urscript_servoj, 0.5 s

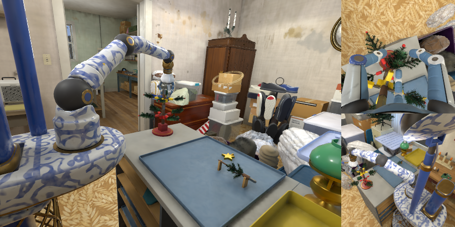R joints -38 52 -29 54 34 66 63, 647 317 250, 17 23 -96, 63 -77 -7, 59, tips 0 -37 147, 31 18 147, -34 21 147. Torso joints 578. Base. Camera 1 -619 456, 56 77 -29, 81 -58 5
servoj([-0.6675, 0.9073, -0.5041, 0.9368, 0.5945, 1.1557, 1.0985])
rq_move(149)
set_thumb([0.000, -0.037, 0.147])
set_index([0.031, 0.018, 0.147])
set_middle([-0.034, 0.021, 0.147])
set_torso([0.578])
set_base([0.000, 0.000, 0.0000])

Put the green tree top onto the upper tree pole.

rq_move(137)
set_thumb([0.000, -0.041, 0.147])
set_index([0.035, 0.021, 0.147])
set_middle([-0.035, 0.020, 0.147])
